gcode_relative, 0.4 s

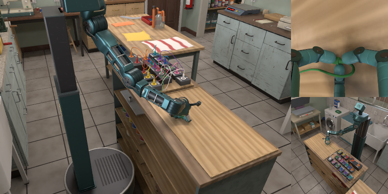R 454 -349 893, 36 28 -89, -70 -55 -45, 14, tips 0 -16 137, 12 7 137, -14 8 137. Base. Camera -179 -1237 1717, 34 77 -54, 92 -40 1

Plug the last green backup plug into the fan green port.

G91 G1 X0.0 Y0.0 Z0.0 A0.0 B0.0 C0.0 S0.0
M100 (thumb) 0.0 5.3 -3.0
M100 (index) -3.7 -2.1 -4.0
M100 (middle) 7.0 -4.0 -3.3
